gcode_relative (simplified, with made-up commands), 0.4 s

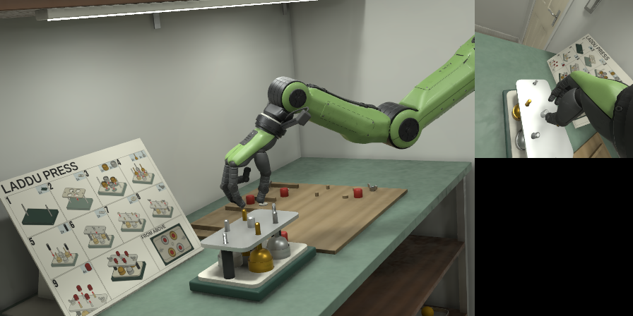R 732 -287 163, 0 0 -100, 95 -30 0, 26, tips 15 26 124, 24 67 125, 6 67 125, -10 41 66. Base. Camera 1438 792 521, -53 -83 -21, -83 55 -10

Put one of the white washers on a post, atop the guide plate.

G91 G1 X0.0 Y0.0 Z0.0 A0.0 B0.0 C0.0 S46.7
M100 (thumb) -0.2 -23.2 2.0
M100 (index) -3.0 26.3 2.0
M100 (middle) -0.8 -19.9 -22.3
